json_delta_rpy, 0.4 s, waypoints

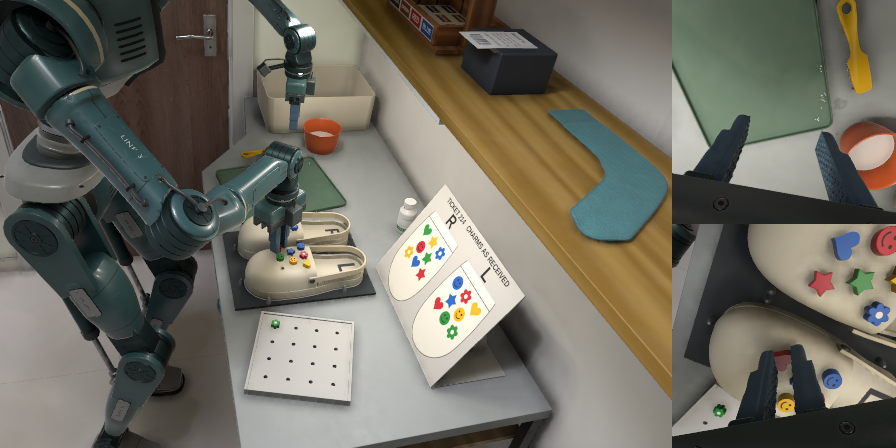R 392 -63 92, 0 0 -100, 57 82 0, 14. L 389 337 181, 0 1 -100, 0 100 1, 60. Base. Camera 453 -982 868, 5 79 -61, 99 2 10

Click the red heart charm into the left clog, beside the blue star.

{"right": {"position": {"x": -0.2, "y": -0.4, "z": -1.7}, "rotation": {"roll": 0.3, "pitch": 0.1, "yaw": -0.4}, "grip": 0.27}, "left": {"position": {"x": 0.3, "y": -1.0, "z": -0.1}, "rotation": {"roll": 0.0, "pitch": 0.0, "yaw": 0.5}}, "base": {"forward": 0.0, "left": -0.1, "turn_left": 0.0}}
